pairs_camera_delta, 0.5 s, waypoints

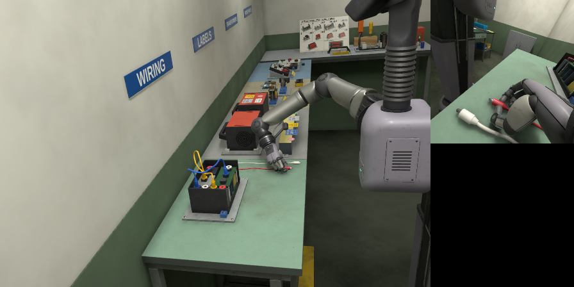R 270 101 1373, 61 77 20, -24 42 -88, 2, tips 15 28 90, 16 47 91, 6 37 53, -9 35 48. Base. Camera 1523, -12 -91 -40

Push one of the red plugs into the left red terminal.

position x=-5 y=-37 z=-24 rotation rx=+0.1 ry=-2.2 rz=+1.0 grip=-2 thumb thumb_x=+1 thumb_y=+12 thumb_z=-6 index index_x=+2 index_y=-12 index_z=-7 middle middle_x=+0 middle_y=+1 middle_z=-1 ring ring_x=+0 ring_y=+1 ring_z=-1 | base forward=+0 left=+0 turn_left=+0.0
